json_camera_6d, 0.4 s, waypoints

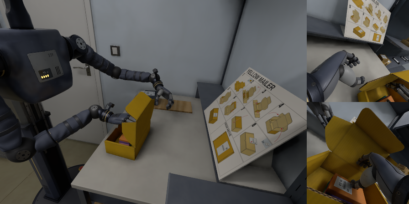R -96 144 744, 61 77 20, 75 -46 -48, 58, tips 14 12 124, 21 85 126, 4 85 125, -13 85 122, -27 88 109. L 52 15 835, -28 82 -50, -96 -20 21, 46, tips 15 -16 124, 21 -77 125, 4 -77 125, -13 -78 122, -28 -80 109. Base. Camera 564, 4 -88 -47
{"right": {"position": [-0.096, 0.144, 0.744], "rotation": [0.274, -0.442, 0.854, 0.746, -0.463, -0.479], "gripper": 0.058, "thumb": [0.014, 0.012, 0.124], "index": [0.021, 0.085, 0.126], "middle": [0.004, 0.085, 0.125], "ring": [-0.013, 0.085, 0.122], "little": [-0.027, 0.088, 0.109]}, "left": {"position": [0.052, 0.015, 0.835], "rotation": [-0.069, -0.538, -0.840, -0.957, -0.203, 0.209], "gripper": 0.046, "thumb": [0.015, -0.016, 0.124], "index": [0.021, -0.077, 0.125], "middle": [0.004, -0.077, 0.125], "ring": [-0.013, -0.078, 0.122], "little": [-0.028, -0.080, 0.109]}, "base": [0.000, 0.000, 0.000]}

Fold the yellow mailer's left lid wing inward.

{"right": {"position": [-0.099, 0.150, 0.748], "rotation": [0.273, -0.439, 0.856, 0.752, -0.457, -0.475], "gripper": 0.082, "thumb": [0.016, -0.011, 0.121], "index": [0.021, 0.085, 0.126], "middle": [0.004, 0.085, 0.125], "ring": [-0.013, 0.085, 0.122], "little": [-0.027, 0.088, 0.109]}, "left": {"position": [0.002, 0.015, 0.832], "rotation": [-0.067, -0.538, -0.841, -0.958, -0.202, 0.205], "gripper": 0.047, "thumb": [0.015, -0.016, 0.124], "index": [0.021, -0.078, 0.125], "middle": [0.004, -0.077, 0.125], "ring": [-0.013, -0.078, 0.122], "little": [-0.028, -0.079, 0.109]}, "base": [0.000, 0.000, 0.000]}
